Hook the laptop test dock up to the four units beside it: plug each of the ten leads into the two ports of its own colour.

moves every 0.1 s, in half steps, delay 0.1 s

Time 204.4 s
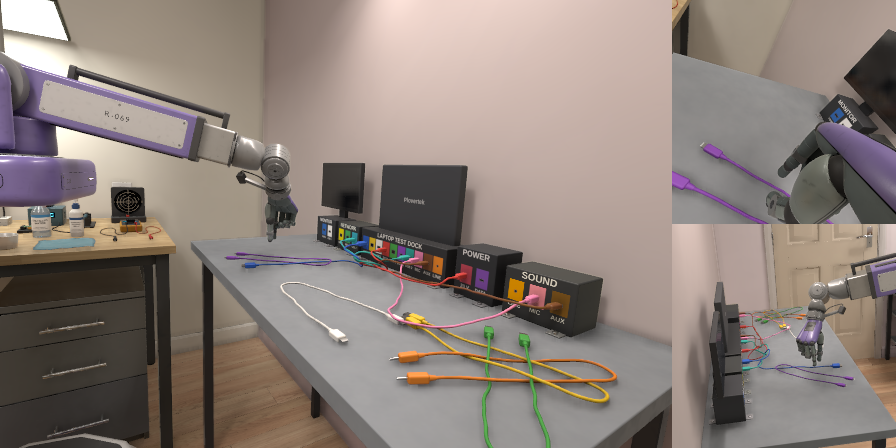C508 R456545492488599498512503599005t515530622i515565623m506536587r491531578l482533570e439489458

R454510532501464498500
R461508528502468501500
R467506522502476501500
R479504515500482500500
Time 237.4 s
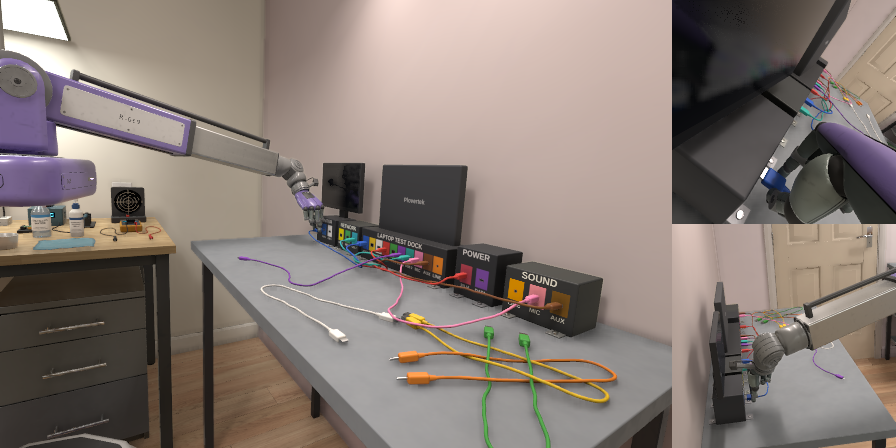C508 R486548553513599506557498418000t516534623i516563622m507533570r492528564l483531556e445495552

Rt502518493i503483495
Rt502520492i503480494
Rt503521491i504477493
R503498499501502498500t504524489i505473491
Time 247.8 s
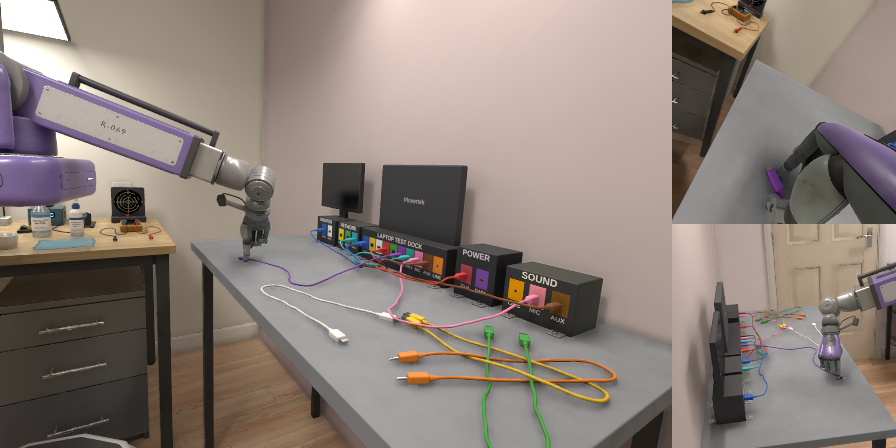C508 R440558485490599495480503598007t514528622i516563622m507536587r491531578l482532570e432500454

Rt501504500
Rt501505500i499507501
Ri499506501
Rt501505500
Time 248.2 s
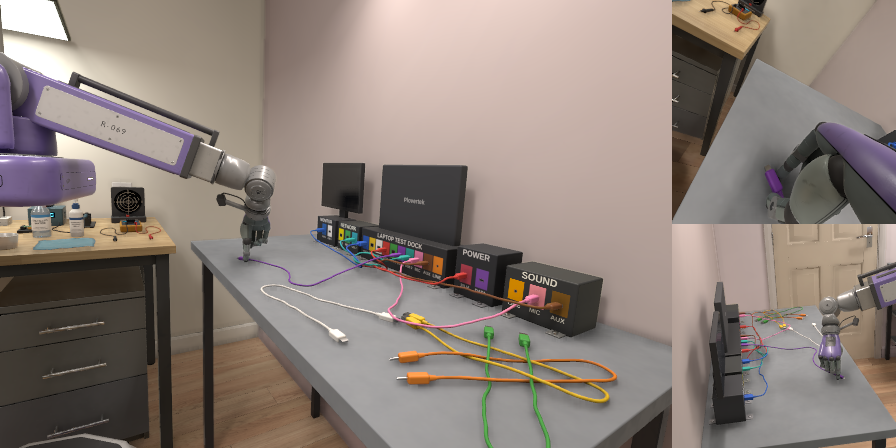C508 R441558485491599495480503598006t514529622i516564622m507536587r491531578l482532570e432499455

Rt501506500i500502500
hold
Rt501507500
Rt501507499
hold
Rt501508499
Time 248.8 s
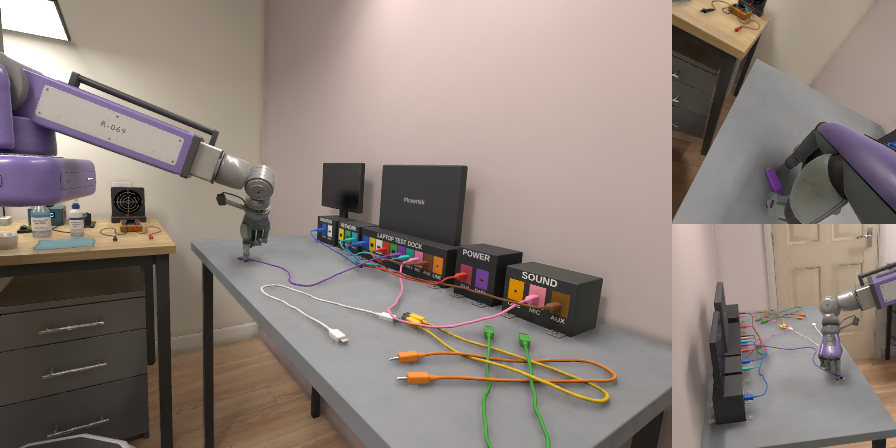C508 R441558485491599495480504598008t514530623i515569623m507536587r491531578l482532570e432499455

hold
hold
hold
Rt500505500
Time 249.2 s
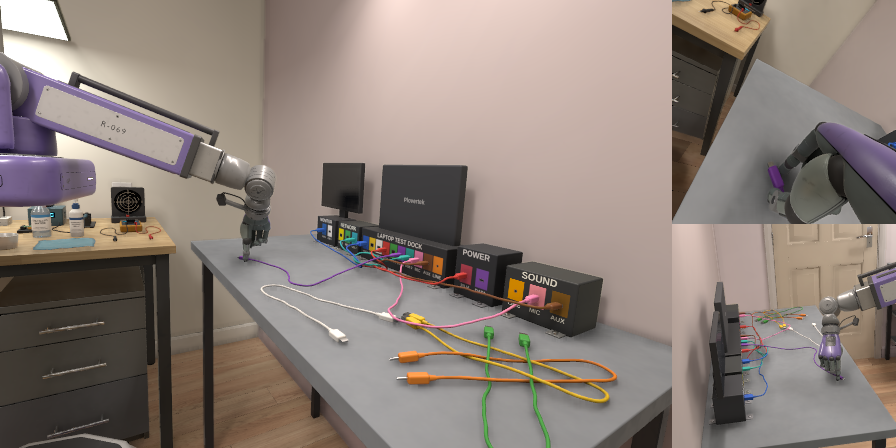C508 R441558485491599495480503598003t515535622i515569623m507536587r491531578l482532570e432499455

hold
Rt500506499
Rt501507499
hold
hold
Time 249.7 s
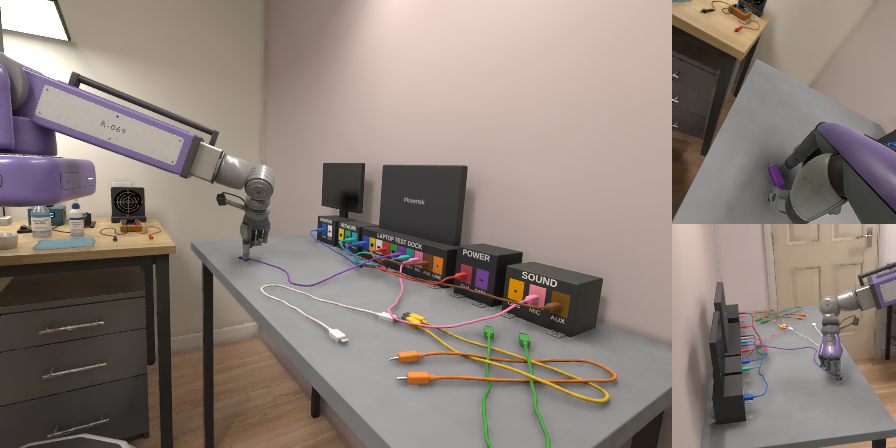C508 R441558485491599495480503598001t515537623i515570623m507536587r491531578l482532570e432499455

Rt500506499
Rt500501499i500496500
Rt501505497i501492499m500499499r500500499l501500500
Rt501510496i501487498m500498496r500499496l501500497
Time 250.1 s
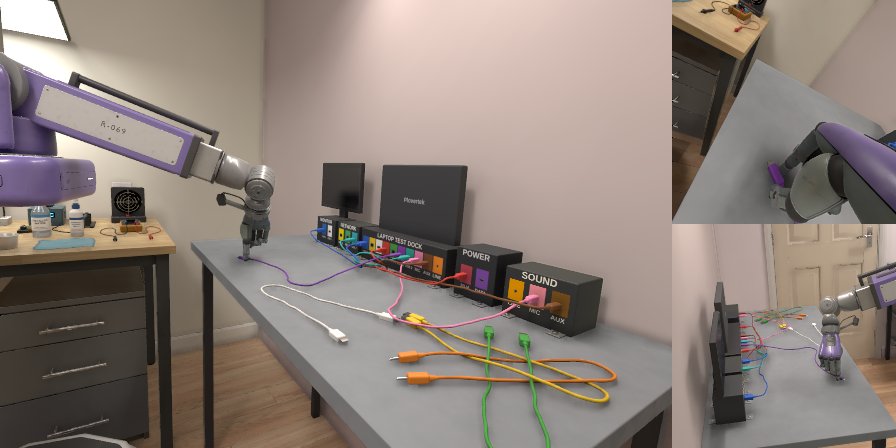C508 R440558485490599495480503598000t515538622i515568623m507536587r491531578l482532570e432499455

Rt501512495i501488498m500498496l502499496
Rt501511496m500498496r500499496
Rt501512496m500498496r500499496l502500496
R500506500m500498496r500499496l501500496
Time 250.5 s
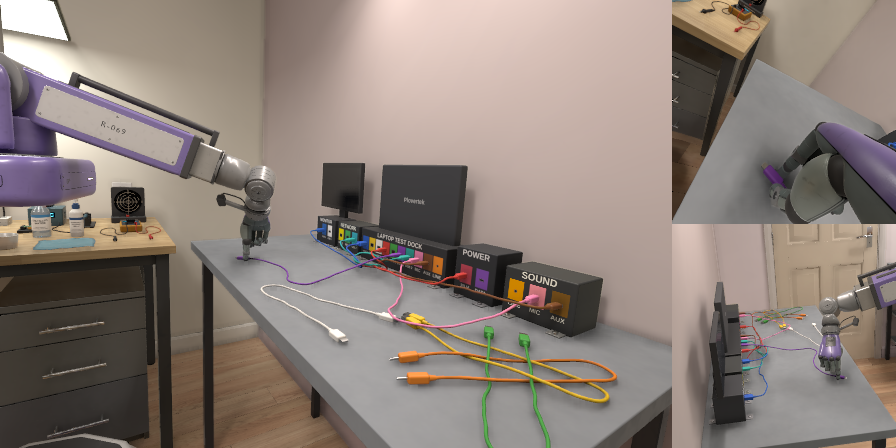C508 R440558485490599495480503598000t515539621i516563622m506535584r492530574l483531566e432500455

Rm500498496r500499496l501499496
Rm500499496r500499496l501499496
R500506500500492500500i501492498m500499496r500499496l501500496
R500504500500478500500m500499496r500499496
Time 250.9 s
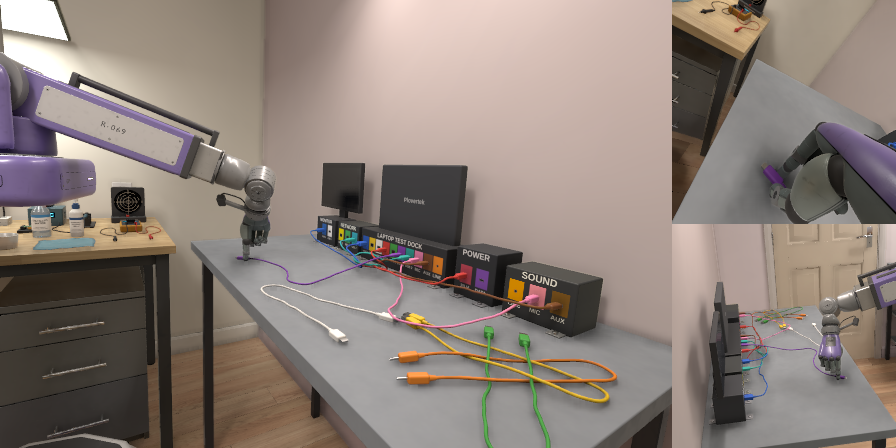C508 R440558485490599495480503598000t515540621i516563622m506534580r492529570l484530561e432500455

R500504500500466500500i501491498m500499496r500499496l500500498
R499502502502462501500m501499496r500500496l500500498
R500502500500460500500m501499496
R500500500500462500500m500499496
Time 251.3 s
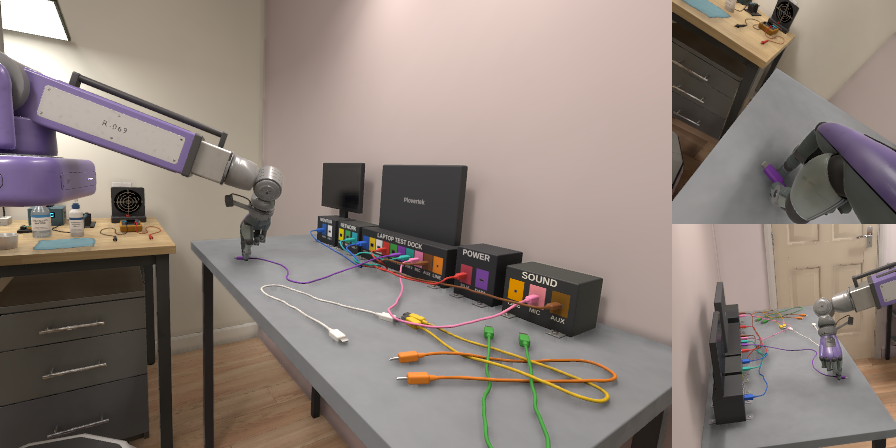C508 R440558485492599493458503591000t515541621i515565622m507533577r492528566l483531557e436500457

R498500499499462502500i501489498m500499496r500501497
R498500499499460502500
R500498500500468500500t501505498i501494499m500500499r500500499
R500498500500484500500t501500500i500501500m500500502r500500501
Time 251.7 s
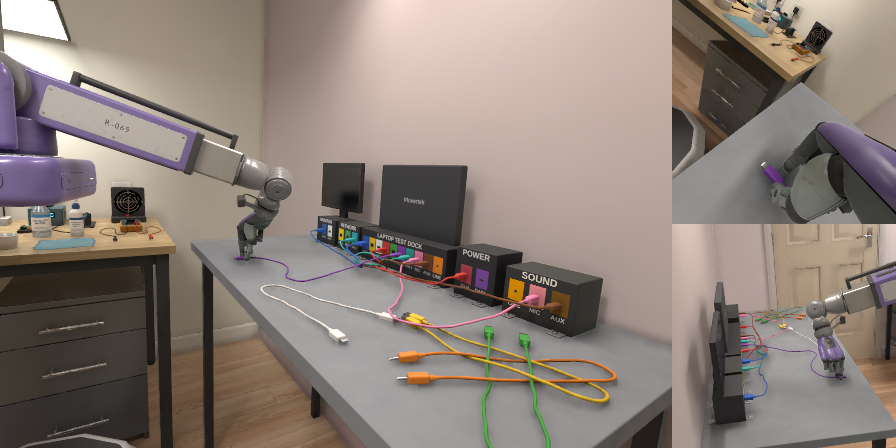C508 R440558485494599491436503577000t515541621i515564622m507532573r492529564l483531556e441500462

hold
Rt501500500i500501500
hold
hold
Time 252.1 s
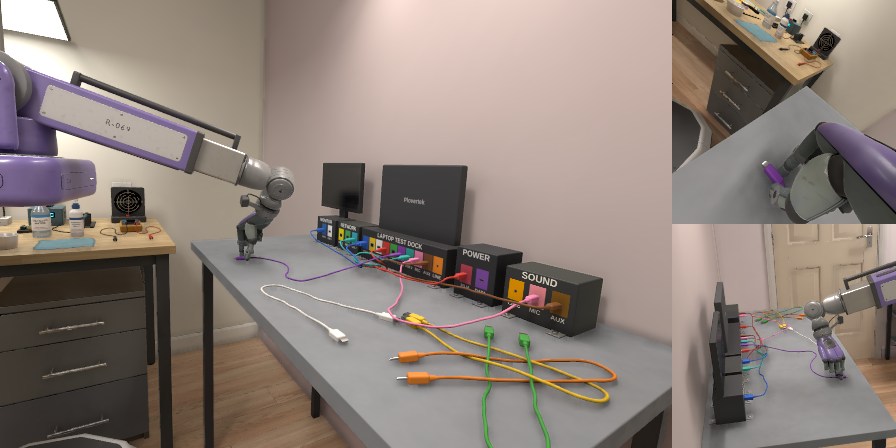C508 R440558485494599490433503574000t515539622i515566623m507533575r492529566l483531557e442500464

Rt500500499
Rt499501499
hold
hold
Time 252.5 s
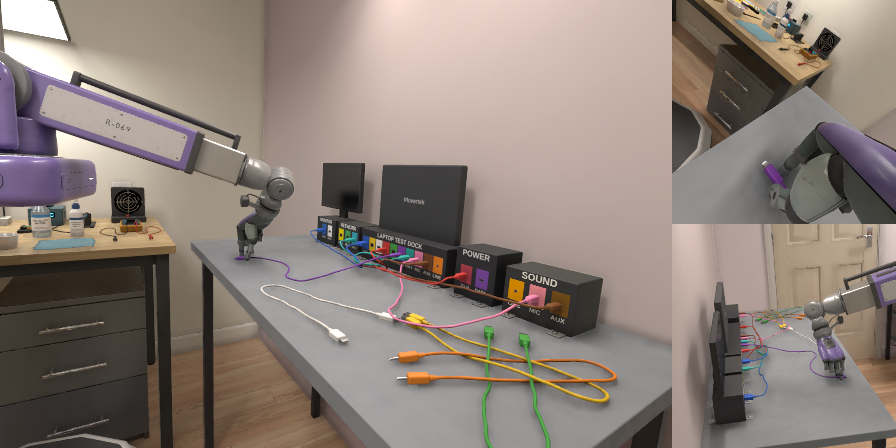C508 R440558485494599490433503574000t515539621i515566623m507533575r492529566l483531557e442500464

R498500499500508500500
R496502500500522500500i500500499
R494504499500534500500i500500499
R493506500502538501500t500502500
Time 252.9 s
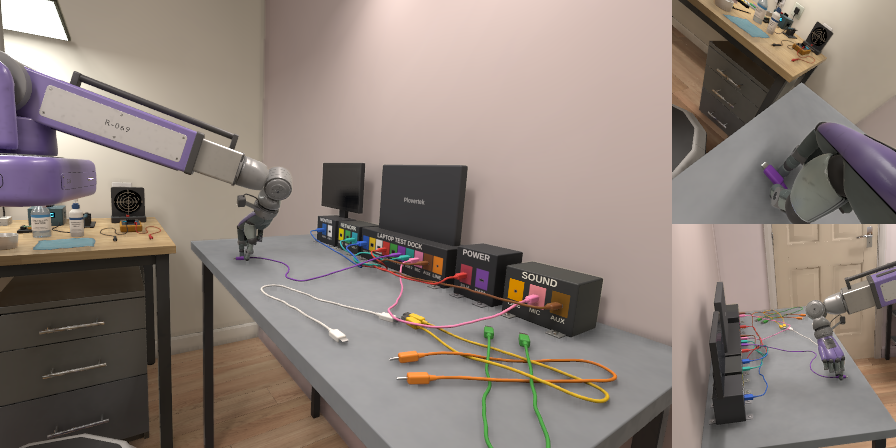C508 R440558486493599491440503580000t514539621i516566623m507533575r492529566l483531557e441500463

R494506499502530501500
R496506500500516500500t501499500i499504500m499504512r499503512l499502514
Rt502502499i500497500m499503510r499502511l499501513
Rt502507497i501492499m500501504r499501504l500501507
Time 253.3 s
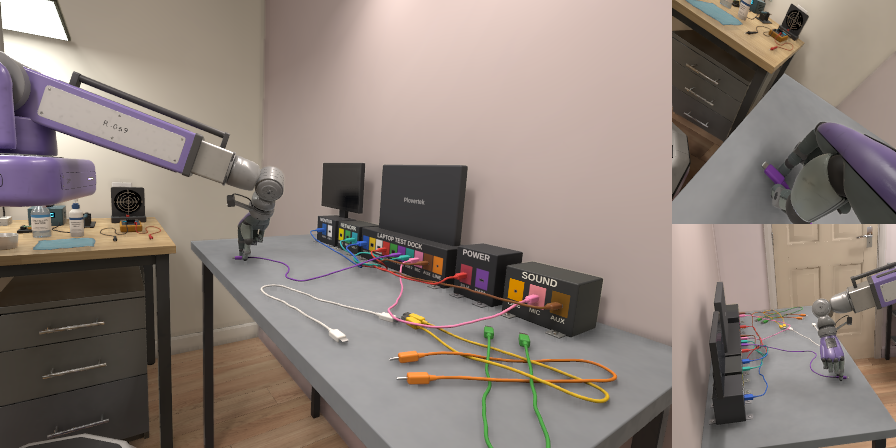C508 R439558486491599492455503589000t514539621i515567622m506534580r492530571l483531563e437500459

Rt502509497i501491499m501499496r500499496l501500497
Rt501508497r500499496l502500496
Rm500499496r500499496l501500496
Rt501506498m500499496r500499496l501500496
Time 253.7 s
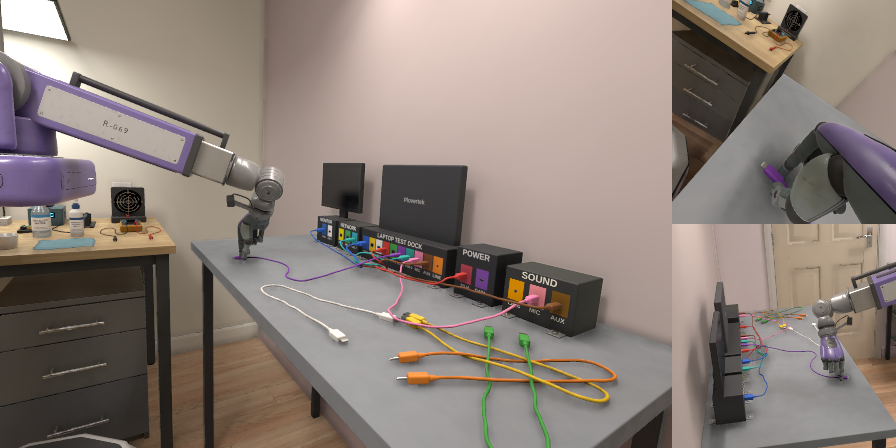C508 R439558486491599493455502589000t515541620i515565622m507534580r492530572l483531563e437500459

Rm500499496
Rm500499496r500499496l500500496
Rm500499496r500499496l500500497
R499504497m500499496r500500496
R498502499m500499496r500500496
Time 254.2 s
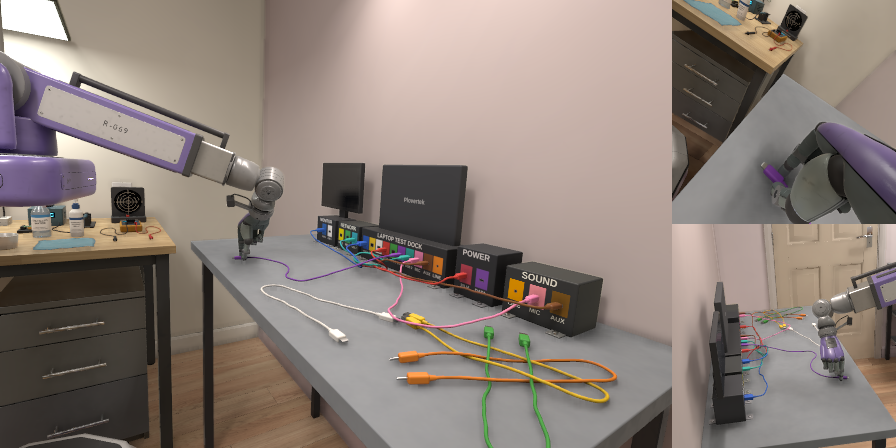C508 R439558486491599493455502589000t515541620i515565622m507533575r492528567l483531558e437500459

R494500501500512500500t500506498m500499496
R490502505500534500500
R490502505499540497500
R493504503499524497500i501495499m500500499r500501498
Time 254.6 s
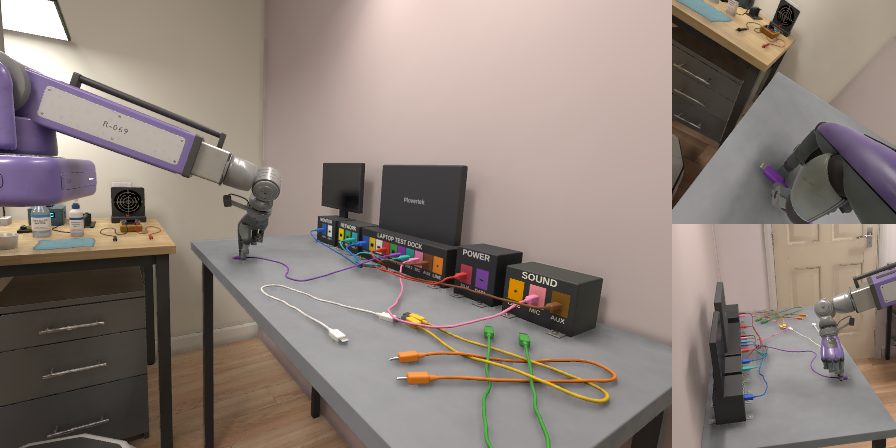C508 R438558487490599494464502593000t514540621i516564622m507532571r492528565l483531557e434500458

Rt502508497i501494499
hold
hold
Ri501494499
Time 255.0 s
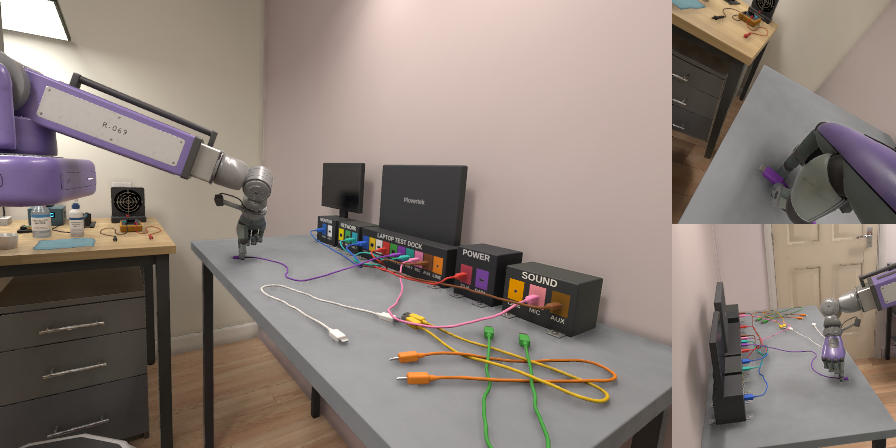C508 R437558487491599495474503597000t514540621i516564622m507532570r492529564l483531557e430500457

hold
hold
R500490500
R503474499500502500500
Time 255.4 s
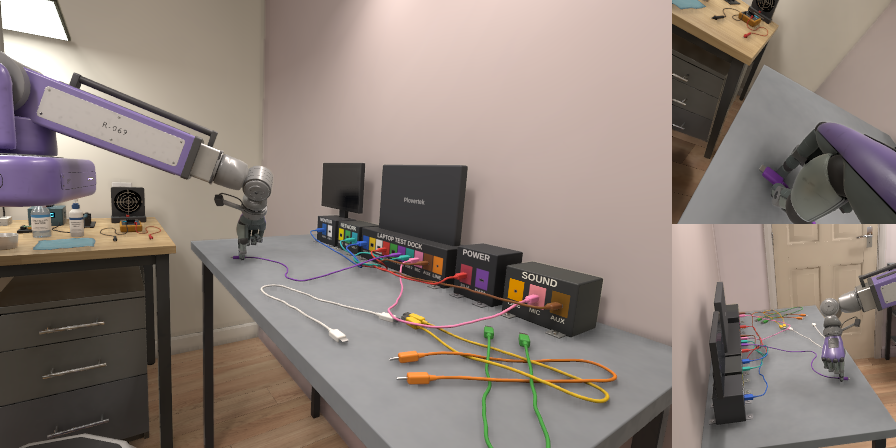C508 R437558487491599495474503597000t514540621i516564622m507532570r492529564l483531557e430500457

R513458499500510500500t503509497i501492498
R524452496499520502500
R536460494499530502500
R546470494499538502500
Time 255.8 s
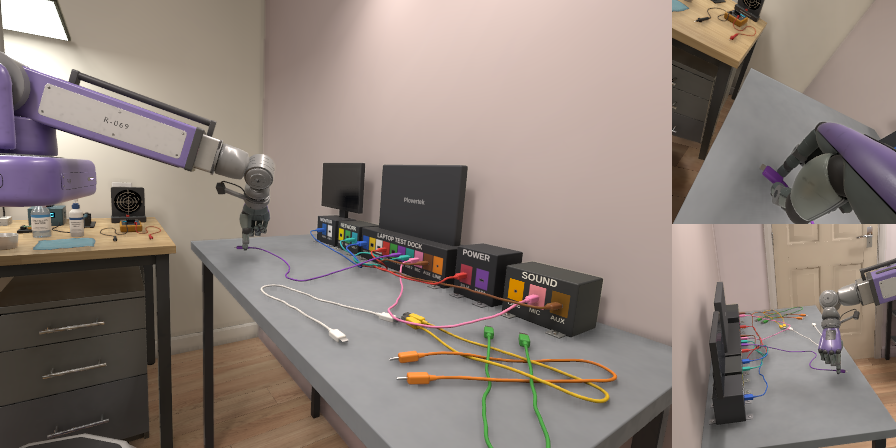C508 R441550487490599495484503599000t515541621i516564622m507532570r492529564l483531557e431494456

R549478493500540500500
R549482493500542500500
R547486489500542500500
R546488486499542502500
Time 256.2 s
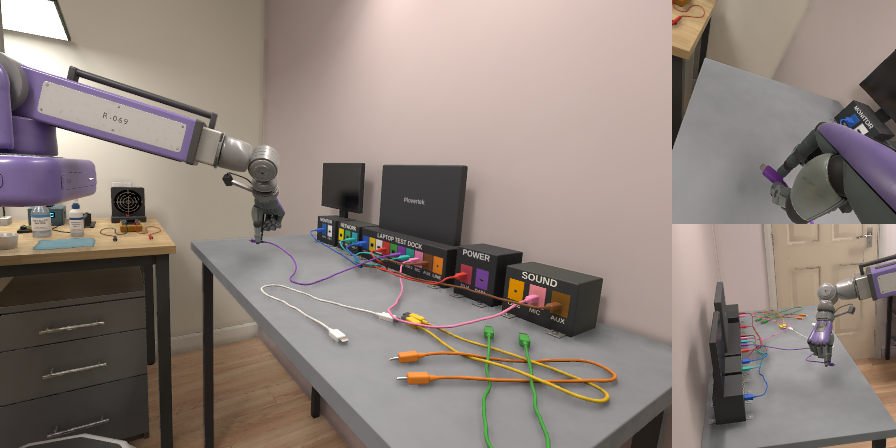C508 R450546486488599498512503599000t515541621i516564622m507532570r492529564l483531557e433490453

R544490483500540500500
R542492482500540500500
R540494480500540500500
R539496479500540500500
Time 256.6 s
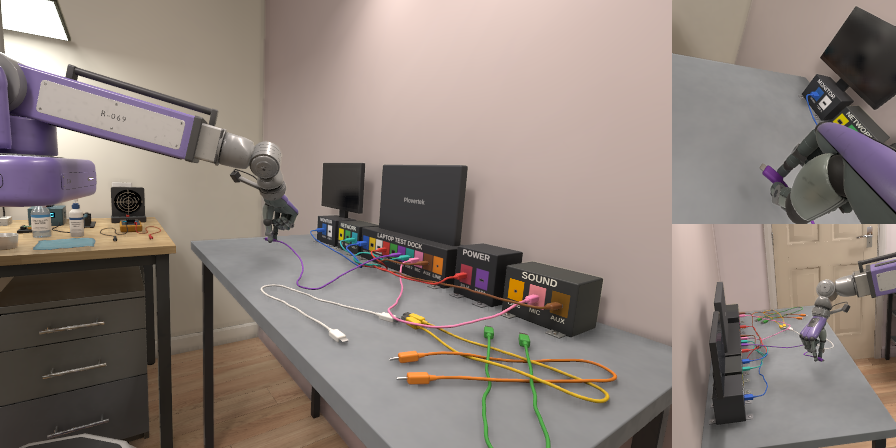C508 R459544483486599502540504592000t515541621i516564622m507532570r492529564l483531557e435488450

R537496478500542500500
R535496477500542500500
R534496476501540498500
R534496476501540498500
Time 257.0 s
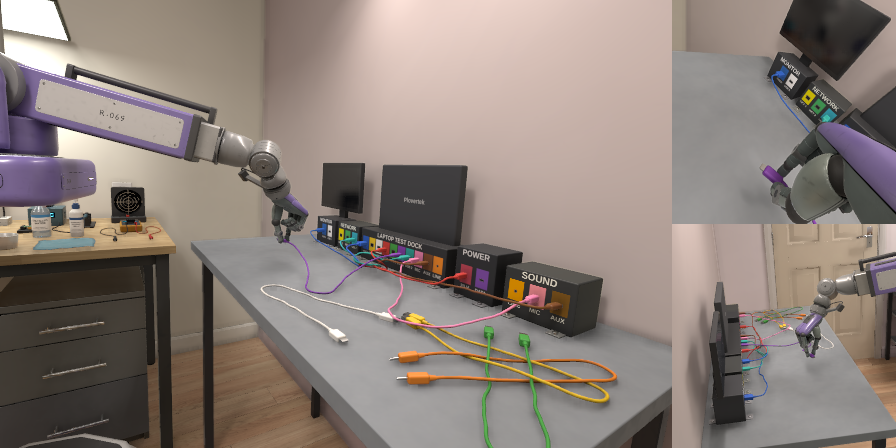C508 R467544479487599506564504577000t515541621i516564622m507532570r492529564l483531557e435488447

R531496477500540500500
R531496477500542500500
R531496477500542500500
R530496479501540498500
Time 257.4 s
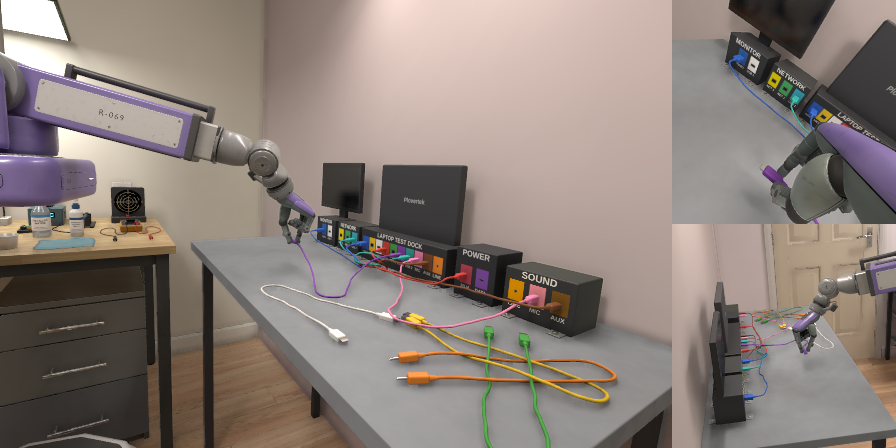C508 R474543474489599510583504555000t515541621i516564622m507532570r492529564l483531557e434487446

R528496478501540498500
R526496476500540500500
R526496476500542500500
R525496478500542500500
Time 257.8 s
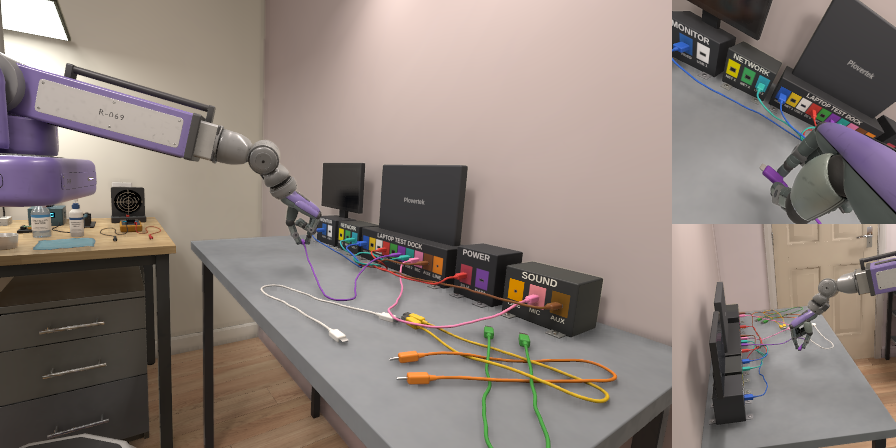C508 R480543470492599513596504529000t515541621i516564622m507532570r492529564l483531557e434487446

R524496477500540500500
R522496476500540500500
R520496475501542498500
R519494477501542498500
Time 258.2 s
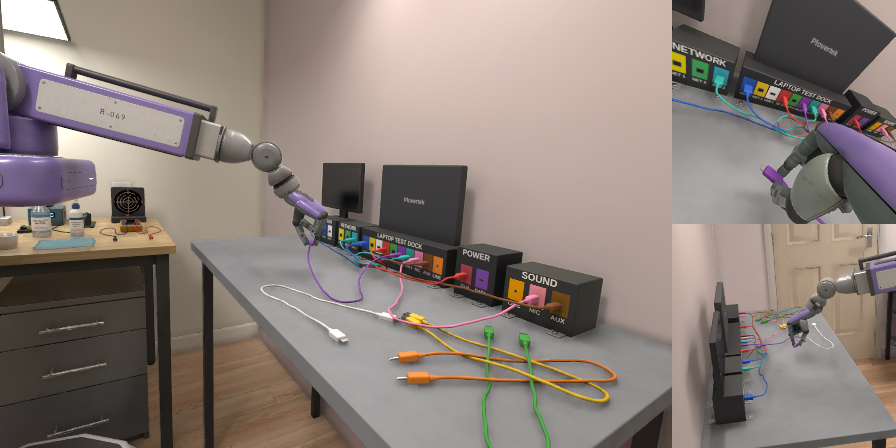C508 R485542465496599516600504501000t515541621i516564622m507532570r492529564l483531557e435487448

R518494476500540500500
R518496476500542500500
R518496476500542500500
R518496476501540498500
